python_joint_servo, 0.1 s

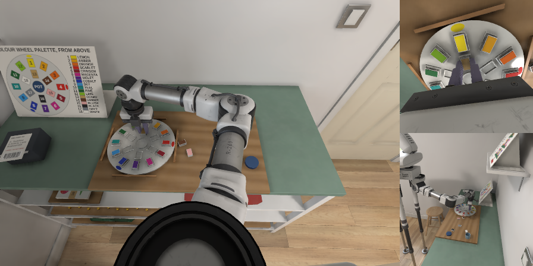R joints 29 80 -95 92 80 -85 72, 755 166 41, 0 1 -100, -14 -99 -1, 18. Torso joints 685. Base. Head -7 53. Camera 243 -9 668, 60 -7 -80, -12 -99 0
arm.servo_j([0.511, 1.395, -1.661, 1.612, 1.391, -1.483, 1.256])
arm.gripper.move(0.018)
torso.move(0.685)
base.move(0.000, 0.000, 0.000)
head.move(-0.121, 0.926)

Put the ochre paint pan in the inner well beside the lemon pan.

arm.servo_j([0.512, 1.393, -1.663, 1.613, 1.387, -1.480, 1.257])
arm.gripper.move(0.033)
